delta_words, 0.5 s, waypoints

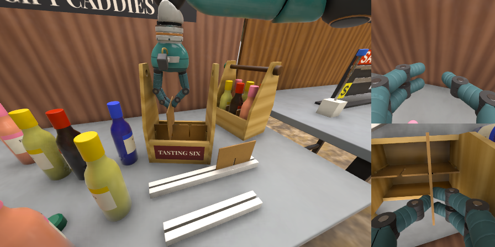R -43 119 348, -5 99 9, -100 -5 4, 0, tips 0 -9 145, 12 5 146, -12 5 146. L -448 -48 323, -42 41 81, 88 0 47, 22, tips 0 20 145, 12 -19 147, -12 -19 146. Base. Head -22 29. Camera 283, 0 48 88, 100 0 0

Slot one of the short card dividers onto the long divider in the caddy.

R down 11 away 5 tipnear 4t500518490i500484492m500485493 L right 0 close 1t500500500i500499500m500500500
